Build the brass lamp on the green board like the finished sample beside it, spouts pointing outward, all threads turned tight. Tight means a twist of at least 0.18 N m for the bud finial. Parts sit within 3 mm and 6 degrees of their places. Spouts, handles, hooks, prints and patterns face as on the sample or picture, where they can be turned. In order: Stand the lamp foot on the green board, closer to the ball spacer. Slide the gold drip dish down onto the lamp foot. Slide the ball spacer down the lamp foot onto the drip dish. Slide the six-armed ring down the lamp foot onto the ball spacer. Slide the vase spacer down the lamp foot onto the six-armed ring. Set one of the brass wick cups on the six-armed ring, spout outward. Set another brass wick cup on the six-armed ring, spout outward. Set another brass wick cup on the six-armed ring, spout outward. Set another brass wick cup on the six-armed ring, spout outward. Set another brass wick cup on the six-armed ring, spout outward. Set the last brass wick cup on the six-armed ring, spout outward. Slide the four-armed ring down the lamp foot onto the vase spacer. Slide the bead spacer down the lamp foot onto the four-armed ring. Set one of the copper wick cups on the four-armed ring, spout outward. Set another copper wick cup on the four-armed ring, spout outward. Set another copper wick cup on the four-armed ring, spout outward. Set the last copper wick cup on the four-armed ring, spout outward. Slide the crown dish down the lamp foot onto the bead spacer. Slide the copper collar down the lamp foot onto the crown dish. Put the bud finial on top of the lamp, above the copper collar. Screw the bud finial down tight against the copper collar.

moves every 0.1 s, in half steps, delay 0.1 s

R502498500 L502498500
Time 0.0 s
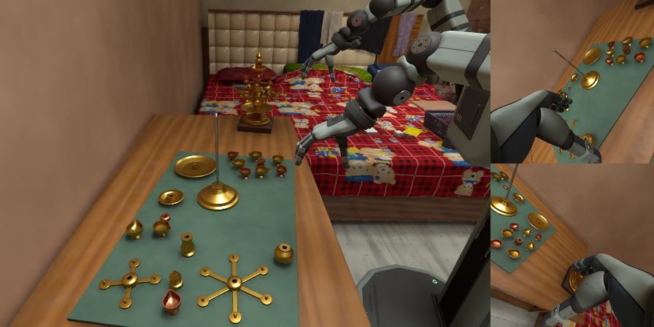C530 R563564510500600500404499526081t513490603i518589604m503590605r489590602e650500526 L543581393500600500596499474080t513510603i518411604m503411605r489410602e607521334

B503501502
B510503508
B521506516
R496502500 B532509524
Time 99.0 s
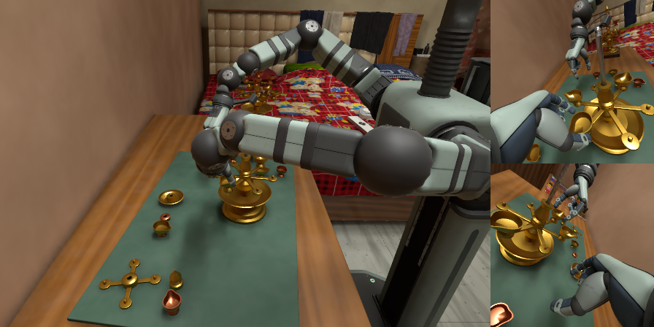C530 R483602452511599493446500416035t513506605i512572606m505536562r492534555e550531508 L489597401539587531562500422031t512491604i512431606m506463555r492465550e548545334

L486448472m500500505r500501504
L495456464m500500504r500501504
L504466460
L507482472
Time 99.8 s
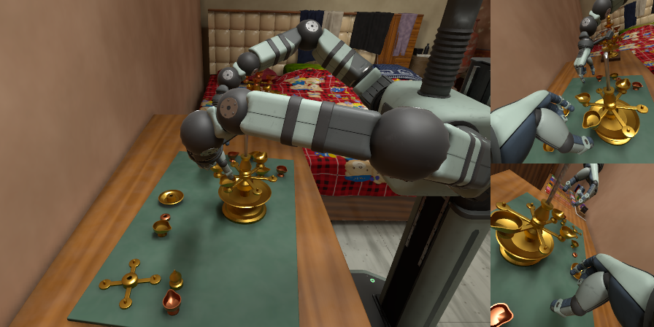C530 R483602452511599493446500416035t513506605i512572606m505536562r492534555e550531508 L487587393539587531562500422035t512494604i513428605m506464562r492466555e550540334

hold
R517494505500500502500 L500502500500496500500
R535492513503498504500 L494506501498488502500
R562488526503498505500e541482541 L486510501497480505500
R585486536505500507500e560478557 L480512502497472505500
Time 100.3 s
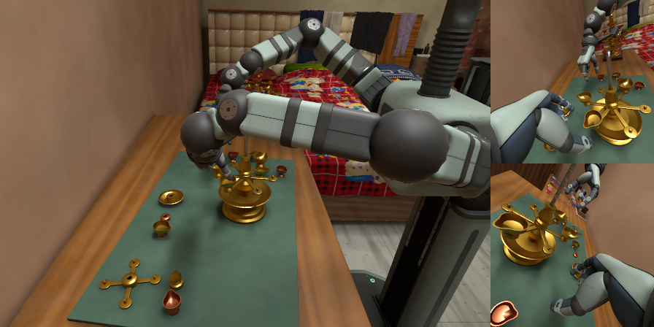C530 R487601454509599494447500415035t513506605i512572606m505536562r492534555e556528513 L486588393536587533567500426035t512494604i513428605m506464562r492466555e551541332

R598494542506502509500 L476516503495468505500
R602508541506502509500 L472520502495466505500
R597528538505500507500 L469522500495464505500
R588542531505498505500 L471522500493464505500
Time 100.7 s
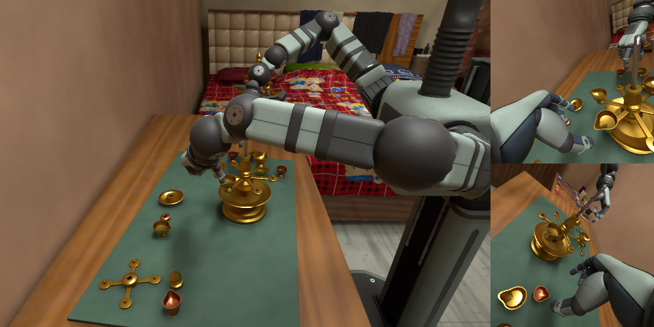C530 R505601462503600498446500416035t513506605i512572606m505536562r492534555e568526524 L481592394527589536580500441035t512494604i513428605m506464562r492466555e551543331

R561546520503498504500 L471520498493464504500
R535542509 L471520498493464504500
R513526504502500500500 L473520495493464504500e490508510
R504510501 L474520493491464504500e488508513
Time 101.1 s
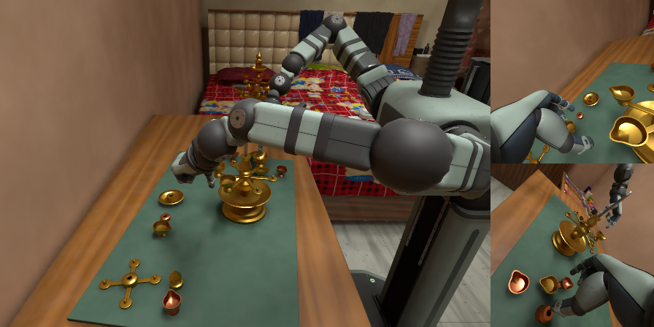C530 R518611467500600500446500416035t513506605i512572606m505536562r492534555e575530532 L473597393513592536594500467035t512494604i513428605m506464562r492466555e550544332

L476518493492464502500
L478516494494464501500
R502498500 L480516494494462501500
L480516494494464501500
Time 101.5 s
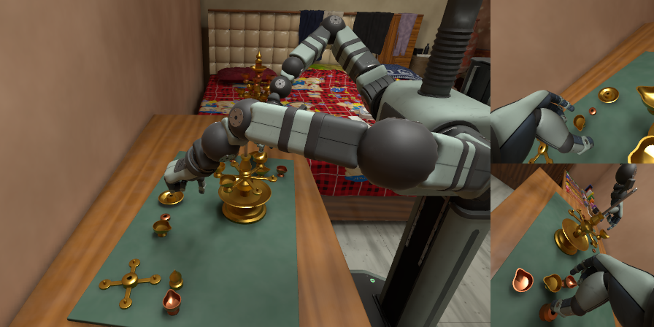C530 R518611467500600500446500416035t513506605i512572606m505536562r492534555e575530531 L467601392502594534600500493035t512494604i513428605m506464562r492466555e547544336

L480514494494464499500
L480514494496464499500
L481516496496464499500
L481520496496464499500
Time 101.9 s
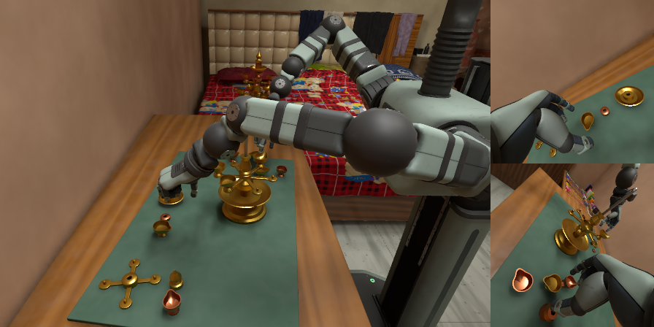C530 R518611467500600500446500416035t513506605i512572606m505536562r492534555e575529531 L462605390494595529598500520035t512494604i513428605m506464562r492466555e544544343

L481522496496464499500
L481526498496466499500
L484528501496476499500
L490528502498484498500
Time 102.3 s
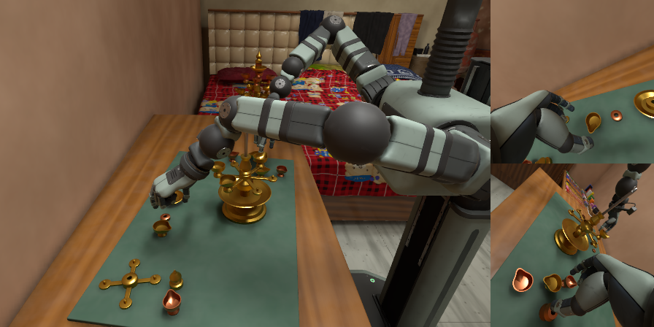C530 R518611467500600500446500416035t513506605i512572606m505536562r492534555e575529531 L457610390489596524590500543035t512494604i513428605m506464562r492466555e539546353

L496518501
hold
hold
hold
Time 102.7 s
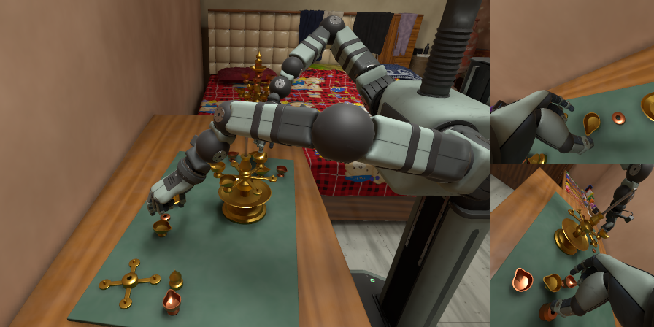C530 R518611467500600500446500416035t513506605i512572606m505536562r492534555e575529531 L456613390488597523588500548035t512494604i513428605m506464562r492466555e538547355

hold
R496508491
R488518482
R485534476 L502500498
R483544477t500501500
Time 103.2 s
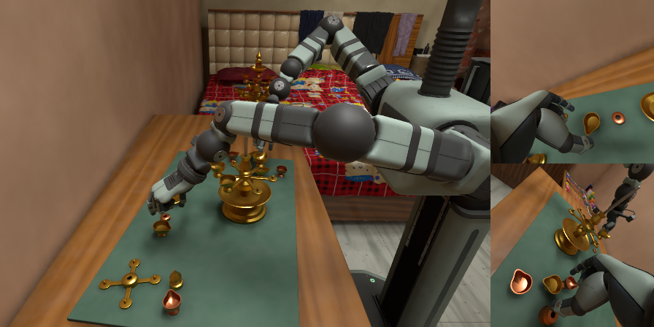C530 R517614464500600500446500416035t513506605i512572606m505536562r492534555e570530529 L456613390488597523588500548035t512494604i513428605m506464562r492466555e538547355

R491550485t500504500i500496500
R499546494
R504536499t500504500
R504522499t499504500i500496500
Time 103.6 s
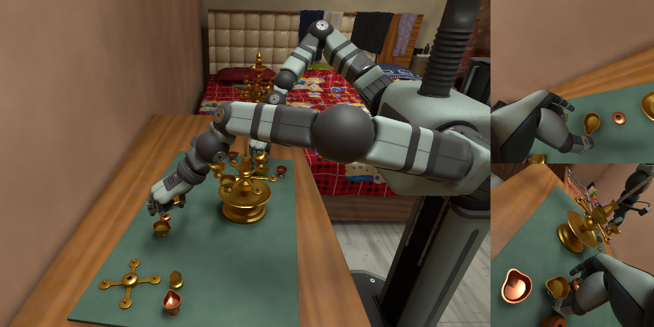C530 R515624462500600500446501416031t513509605i512569606m505536562r492534555e563534526 L456613390488597523588500548035t512494604i513428605m506464562r492466555e538547355

R502510500t499504500i500495500
Rt500504500
Rt500504500i500494500
Rt500504500i500494500
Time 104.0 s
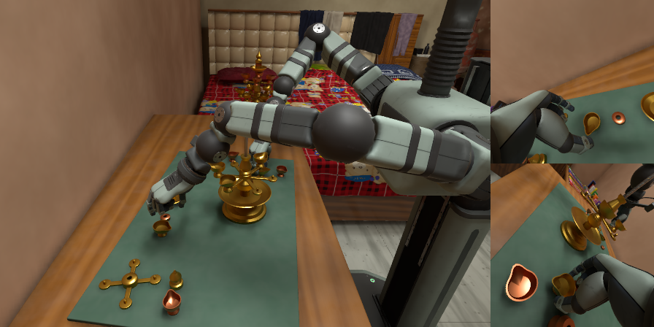C530 R515627462500600500446500416024t512514605i512564606m505536562r492534555e562535526 L456613390488597523588500548035t512494604i513428605m506464562r492466555e538547355

Rt500504500i500494500
Rt500503499i500496499
Rt501508499i501492498m500500498r500500499
Rt501510498i501491498m500500497r500500497
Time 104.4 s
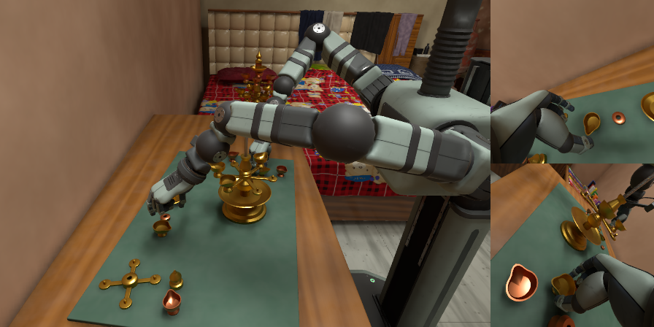C530 R515627462500600500446500416022t512514605i512561605m505536562r492534555e562535526 L456613390488597523588500548035t512494604i513428605m506464562r492466555e538547355

R502496498i501491498
R502488498m500500497
R502478498m500500497r500500498
R505460493r500500498e515488503
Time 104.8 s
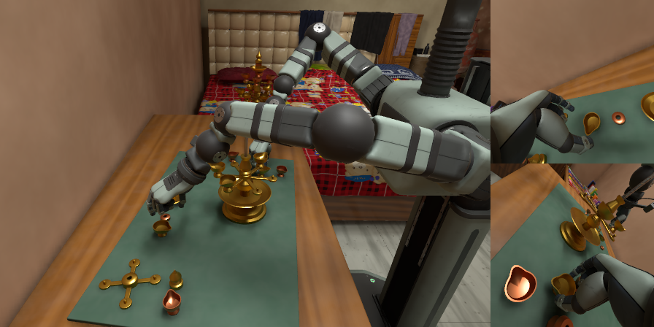C530 R515624462500600500446500416021t513515604i512561605m505536558r492534552e563534526 L456613390488597523588500548035t512494604i513428605m506464562r492466555e538547355

R509442484e520478500
R513424473m500500497r500500498e522464489
R515412464500502500500e525454481
R516408456e526450475
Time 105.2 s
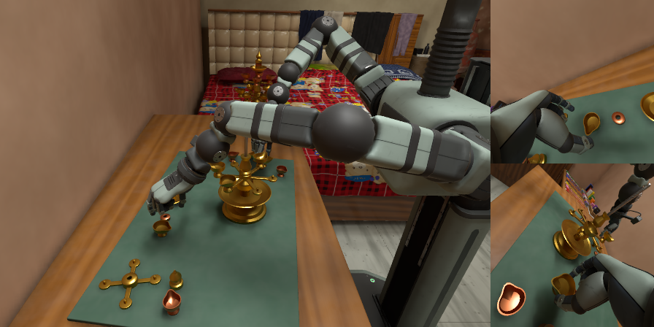C530 R517610457500600500446500416021t513515604i512561605m505537555r492534550e569527525 L456613390488597523588500548035t512494604i513428605m506464562r492466555e538547355

R516408450m500501498r500501498
R519414441
R520418435498498500500
R516428425
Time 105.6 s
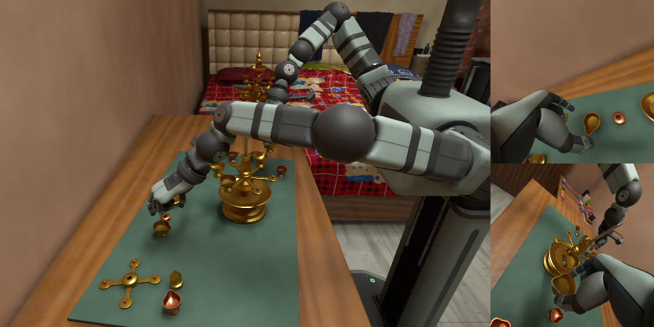C530 R520592445500600500446500416022t513515604i512561605m505537553r492535548e574517518 L456613390488597523588500548035t512494604i513428605m506464562r492466555e538547355

R512440416r500501499
R504462407
R495480403500502500500
R491504412
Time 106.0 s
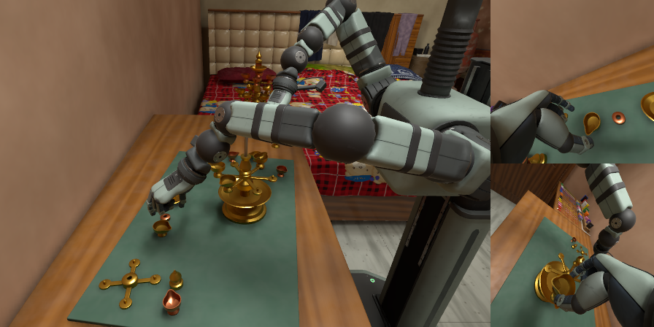C530 R521583426500600500446500416022t513515604i512561605m505537553r492536547e571510503 L456613390488597523588500548035t512494604i513428605m506464562r492466555e538547355

R489520427
R493530454498502502500
R498530478
R501520496
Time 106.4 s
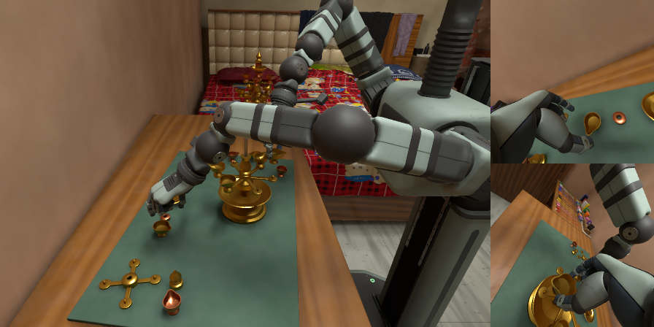C530 R519589415500600500445500417022t513515604i512561605m505537553r492536547e564510493 L456613390488597523588500548035t512494604i513428605m506464562r492466555e538547355

hold
R502500502
hold
hold
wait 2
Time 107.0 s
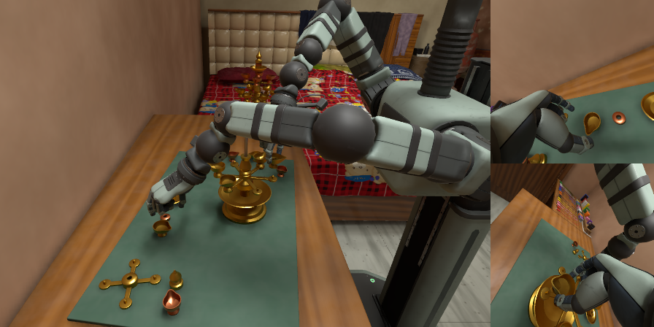C530 R519590415500600499445499417022t513515604i512561605m505537553r492536547e564511492 L456613390488597523588500548035t512494604i513428605m506464562r492466555e538547355

hold
R505510503 L495508497
R505524505 L489518496
R505530505 L483536497
R503526504e480514500 L480546502500500502500t501498500i500501500
R502520502e482514500 L487548505t501495500i500504500
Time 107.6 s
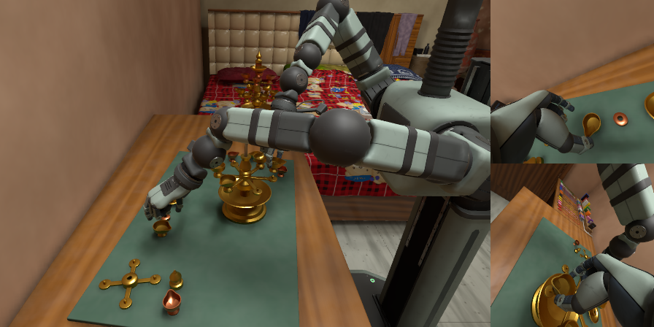C530 R520595416500600499445499417022t513515604i512561605m505537553r492536547e561512492 L453619389488597523588500548035t512494604i513428605m506464562r492466555e536552358

R502514500 L493540507
R504506499 L500530508t500495500i500504500
L501518506t500496500i500505500
L503508504t500496500i500505500
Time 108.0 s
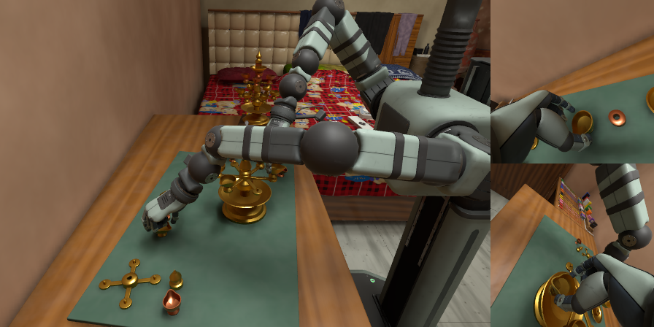C530 R520597416500600499445499417022t513515604i512561605m505537553r492536547e560513492 L451627391487597523588500548028t513489604i513432606m506464562r492466555e535556360

L502502500t500496500i500505500
Lt500496500i500505500
Lt500496500i500505500
Lt499500500i500502500
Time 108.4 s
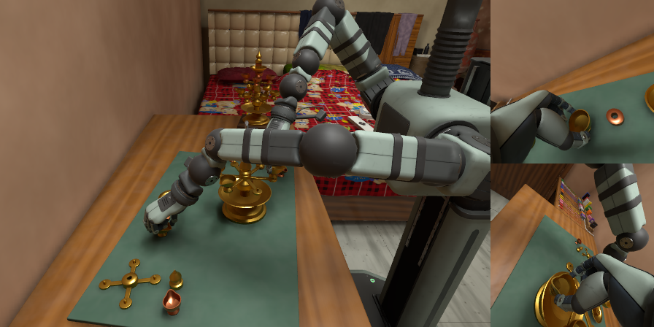C530 R520597416500600499445499417022t513515604i512561605m505537553r492536547e560513492 L451628391487596523588500548022t513485605i513437606m506464562r492466555e535557360

Lt500495499i501506499r500500499
Lt500492499i501509498m500500497r500500497
hold
R502500502 L502496502t501490498i501509498
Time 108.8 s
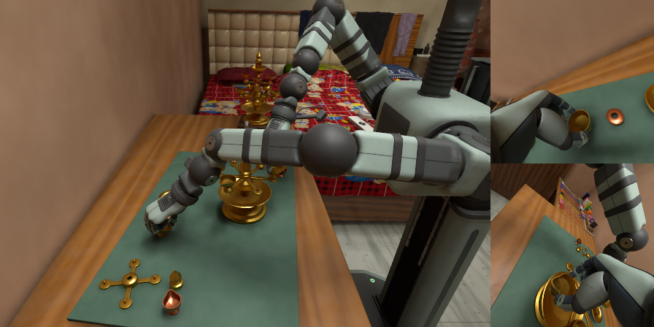C530 R520597416500600499445499417022t513515604i512561605m505537553r492536547e560513492 L451628391487597523588500548021t513485604i513439605m506464560r492466553e535557360

R502504502 L502486502m500500497r500500498
R502508500t500507499i501493499 L504472501r500500498
Rt500502500i500498500 L516450501500504500500t501491499m500500497r500500498
Rt500499500i500501500 L529432504498510500500e515462473
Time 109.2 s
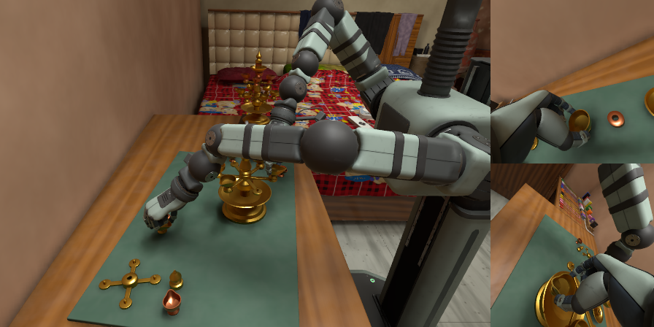C530 R520599416500600499445499417022t513515604i512561605m505537553r492536547e559514492 L452623391488597523588500547020t513484604i513439605m506464557r492466551e536553359

R502496502 L544416506498516500500m500500497r500500498
Rt500499500i500501500 L555408507500520500500
Rt500499500i500501500 L563406508500526500500
R502496500t500497500i500503500 L571410506500528500500m500499499r500499498
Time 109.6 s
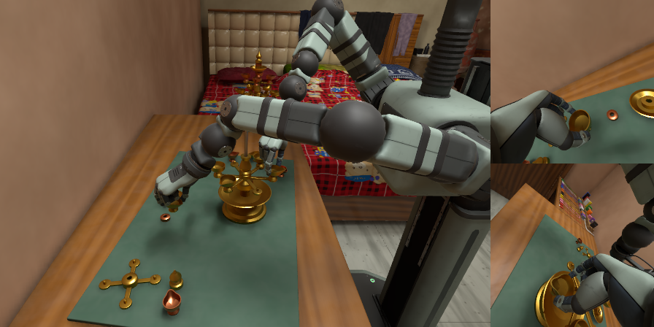C530 R520598416500600499445499417025t512513604i512563605m505537553r492536547e559514492 L462604393490597524594501534021t513485604i513439605m506463554r492466549e542542349

R502484500t500494500i500507500m500499503r500499502 L578418503500530500500
R502468502t500493500i500508500m500499506r500498505 L584424502500532500500
R504456509500502498500t500495500m500499506r500498506 L590434502500534500500e547476442
R502450522m500500505r500499505 L597444507500534500500m500499499r499499499e546486444
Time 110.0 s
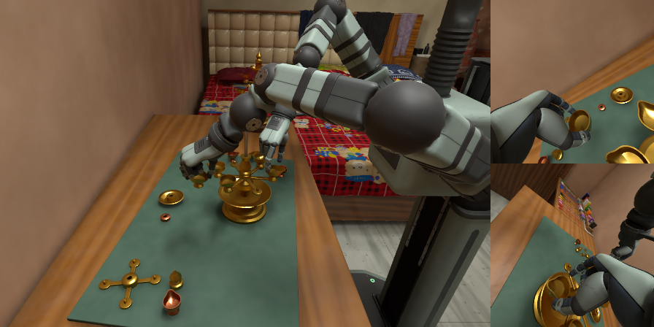C530 R520593417500600499444500417034t512507604i512571605m505536558r492534551e562512494 L480588393496597526599501511021t513485604i513439605m506463553r492465547e553533336

R500460549497502496500m500500504r500500504 L602466512500530498500
R497474578495502493500 L604484518498526498500
R497490598494502491500m500500502r500500502 L594508522498520500500
R495498609494500489500 L582524524500516500500
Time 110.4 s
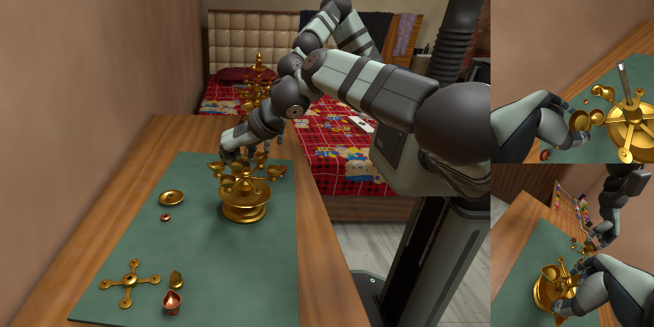C530 R519587431504600496443499418035t512506604i512572605m505536562r492534555e569513508 L501585396500597525600502492022t513485604i513439605m506462552r491464547e562531327

R494510611494498489500 L556534517502510498500
R491520606494498489500 L529534511
R488530604494496489500 L511522506500502500500
R486536603496496491500e513548556
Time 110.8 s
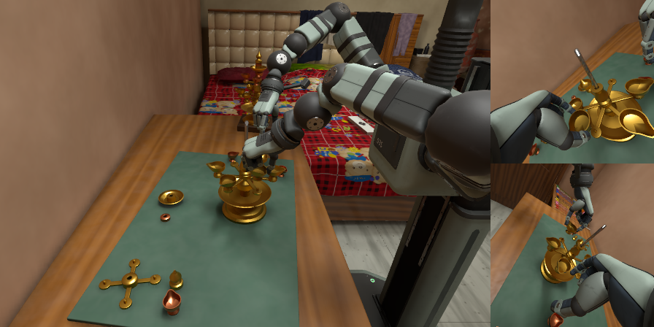C530 R517591454512599491445499417035t512506604i512572605m505536562r492534555e574522524 L509591399502597526599501487022t513485604i513439605m506462552r491464547e562533325

R488538602496498493500 L502500500
R488538602496500493500
R485540601496500493500
R485542599496500493500
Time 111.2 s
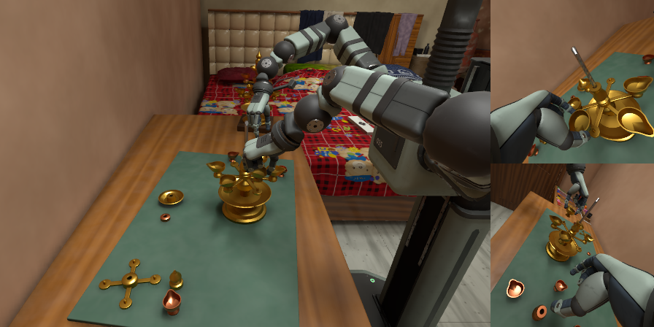C530 R514599476518598488445500416035t512506604i512572605m505536562r492534555e578531534 L509591399502597525599502487022t513485604i513439605m506462552r491464547e562533325

R488546594499502494500
R491550587499502496500
R498546562499500496500 L502498500
R503538534500500498500
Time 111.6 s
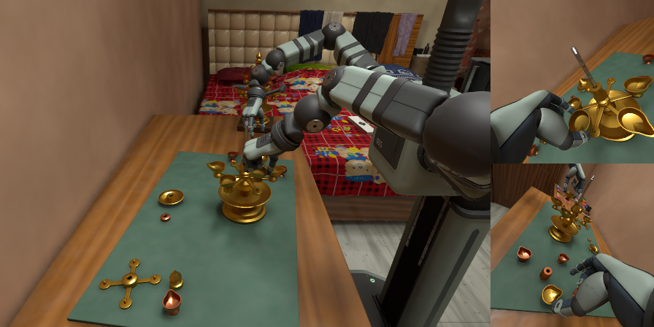C530 R512609493522597486445500417035t512506604i512572605m505536562r492534555e577536537 L508591400502597525599501487022t513485604i513439605m506462552r491464547e562533325

R502522512
R502506502
R502498498500500500500
hold
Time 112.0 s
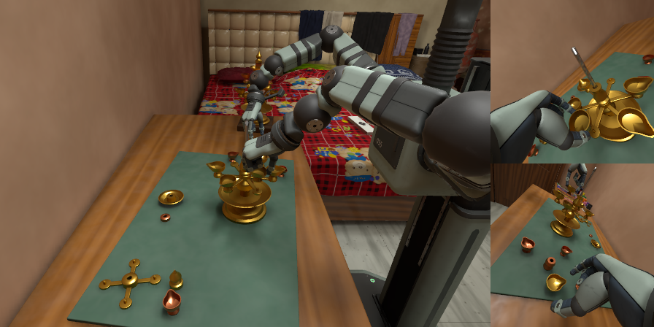C530 R512612495522597486445500417035t512506604i512572605m505536562r492534555e577537538 L508591399502597525599501487022t513485604i513439605m506462552r491464547e562533325

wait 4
R504496497 L502498498
hold
R502498498
hold
